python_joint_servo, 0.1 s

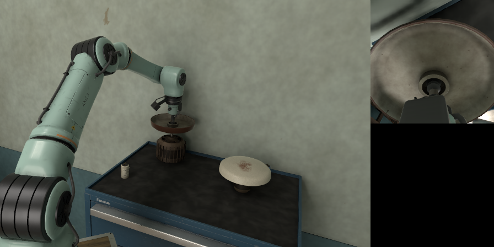R joints 27 50 -26 65 21 64 4, 746 -557 149, 6 -7 -100, -83 -56 -1, 0. Camera -298 -99 567, 85 -42 -34, -41 -91 8
arm.servo_j([0.470, 0.865, -0.448, 1.134, 0.362, 1.120, 0.072])
arm.gripper.move(0.000)

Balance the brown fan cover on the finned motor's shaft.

arm.servo_j([0.474, 0.882, -0.442, 1.134, 0.364, 1.103, 0.066])
